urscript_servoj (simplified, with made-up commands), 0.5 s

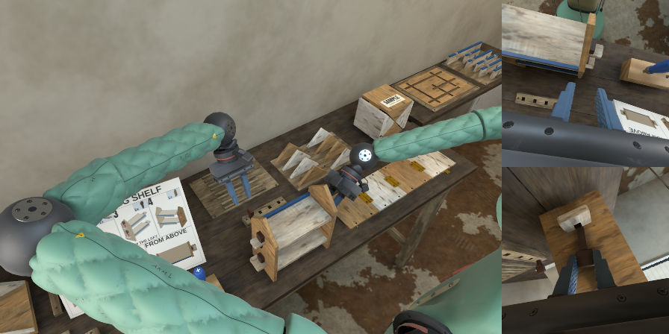R joints 66 63 -95 120 118 -39 -54, 570 -142 118, -12 80 -59, -98 1 21, 24. L joints 102 37 -112 106 -61 83 -120, 661 108 261, -44 -1 -90, 2 100 -2, 32. Torso joints 786. Base. Camera 97 416 1045, 59 -36 -72, -54 -84 -3
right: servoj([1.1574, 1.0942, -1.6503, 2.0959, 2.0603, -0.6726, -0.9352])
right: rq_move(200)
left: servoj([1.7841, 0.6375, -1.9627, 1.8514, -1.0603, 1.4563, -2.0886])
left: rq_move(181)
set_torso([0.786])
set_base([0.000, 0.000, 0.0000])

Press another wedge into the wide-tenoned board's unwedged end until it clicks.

right: servoj([1.1400, 1.0833, -1.6357, 2.0817, 2.0828, -0.6914, -0.9939])
right: rq_move(252)
left: servoj([1.7846, 0.6379, -1.9627, 1.8524, -1.0605, 1.4560, -2.0881])
set_base([0.000, 0.000, 0.0001])
